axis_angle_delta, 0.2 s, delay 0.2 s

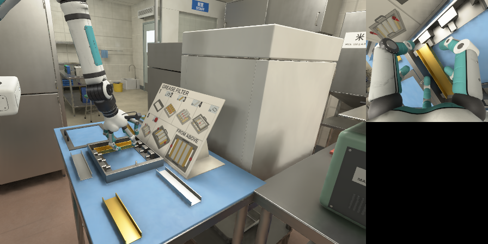R 503 -54 48, 41 22 -88, -91 10 -40, 90, tips 0 -53 147, 50 -16 147, 31 43 147, -31 43 147, -50 -16 147. Base. Camera 221 -859 408, 56 77 -32, 82 -58 4

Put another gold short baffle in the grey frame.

position: 0.0 0.0 3.7; rotation: 0.93 0.35 -0.06 0.5; gripper: 9.1; thumb: 0.0 0.0 0.0; index: 0.0 0.0 0.0; middle: 0.0 0.0 0.0; ring: 0.0 -0.1 0.0; little: 0.0 0.0 0.0
base: 0.0 0.0 0.0
